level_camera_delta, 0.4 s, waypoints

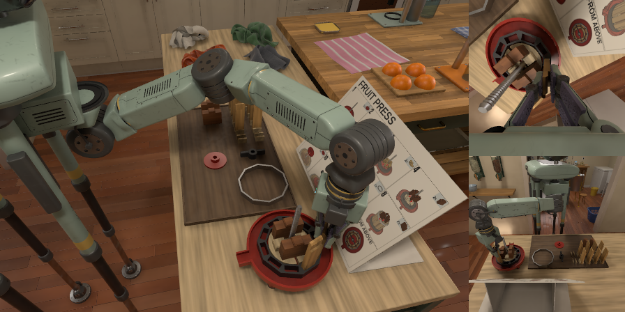R 188 559 328, -1 100 -1, 93 1 -37, 11. Base. Camera 702, 0 71 70, 100 0 0

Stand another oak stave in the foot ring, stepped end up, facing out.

R500502500500500500512 B500500500
